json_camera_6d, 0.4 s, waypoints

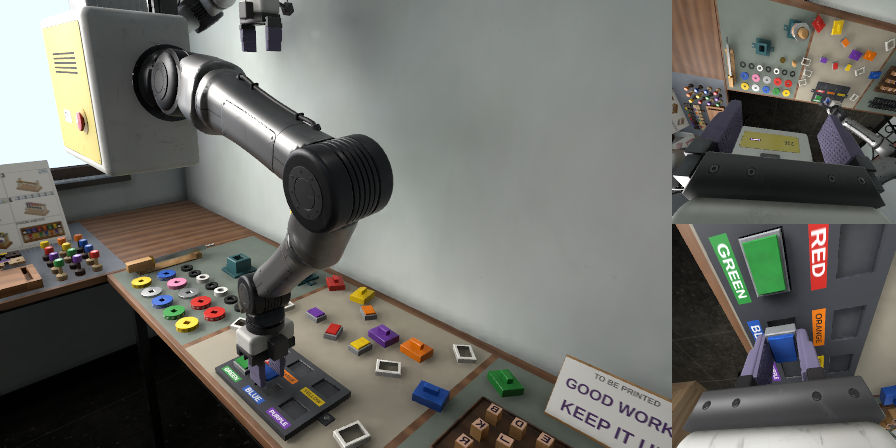R -130 280 810, -2 94 33, 73 -21 65, 31. L -184 -435 1047, -2 94 33, 69 26 -68, 94. Base. Camera 583, 2 -94 -34
{"right": {"position": [-0.130, 0.280, 0.810], "rotation": [-0.684, -0.257, 0.683, 0.729, -0.213, 0.650], "gripper": 0.031}, "left": {"position": [-0.184, -0.435, 1.047], "rotation": [0.727, -0.217, 0.652, 0.687, 0.255, -0.680], "gripper": 0.094}, "base": [0.000, 0.000, 0.000]}

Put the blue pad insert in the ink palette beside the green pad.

{"right": {"position": [-0.129, 0.282, 0.811], "rotation": [-0.684, -0.256, 0.683, 0.729, -0.212, 0.650], "gripper": 0.027}, "left": {"position": [-0.183, -0.435, 1.047], "rotation": [0.727, -0.217, 0.652, 0.687, 0.255, -0.681], "gripper": 0.094}, "base": [0.000, 0.000, 0.000]}
